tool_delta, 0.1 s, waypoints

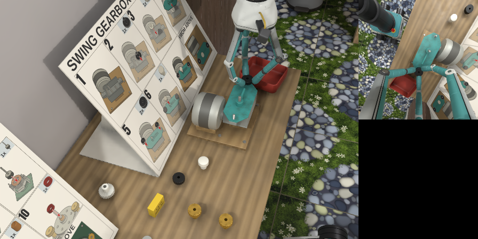R 117 558 611, 0 100 0, -89 0 45, 18, tips 0 -15 198, 16 7 199, -11 9 198. Camera 648, -5 75 66, 100 6 0

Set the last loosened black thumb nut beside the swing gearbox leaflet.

R501501499500500412486t500515495i477488490m521490492
